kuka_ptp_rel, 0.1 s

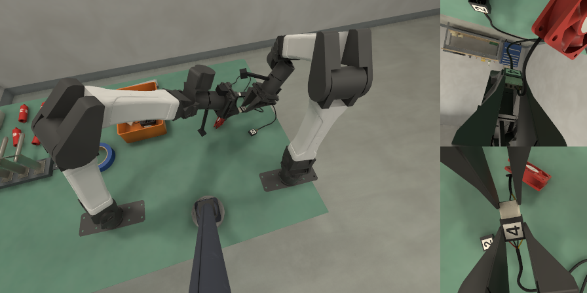R joints -6 10 111 71 60 70, 322 -207 96, -13 51 -85, 98 20 -3, 23. L joints 55 20 108 -10 69 -9, 314 -167 99, 17 -88 -44, 98 20 -3, 20. Camera -97 -15 627, 46 -11 -88, -23 -97 0

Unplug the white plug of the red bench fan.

R: PTP_REL {A1 -3.02, A2 0.81, A3 -0.25, A4 -4.20, A5 7.41, A6 0.00}
R: GRIP(12.9)
L: PTP_REL {A1 -1.98, A2 -1.14, A3 0.60, A4 4.10, A5 0.51, A6 0.00}
L: GRIP(15.1)
